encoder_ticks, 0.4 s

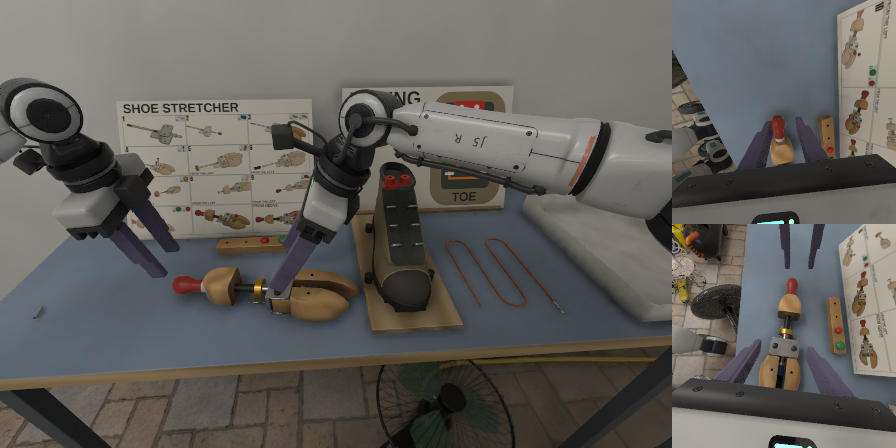R joints 100 9 -94 72 -67 65 -30, 510 115 97, 1 48 -88, 100 1 2, 84. L joints 88 60 -75 94 90 -92 -53, 517 328 83, 17 -11 -98, 98 6 16, 43. Torso joints 242. Base. Head 4 36. Camera 157 7 427, 81 6 -58, 8 -100 0
3183,2145,982,2869,1284,2792,1703,84,3053,2736,1194,3118,3076,1003,1441,43,242,0,0,2048,2097,2452

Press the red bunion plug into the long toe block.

3303,2251,996,2995,1289,2898,1762,84,3127,2555,1160,2769,3031,858,1408,43,241,0,0,2048,2098,2452
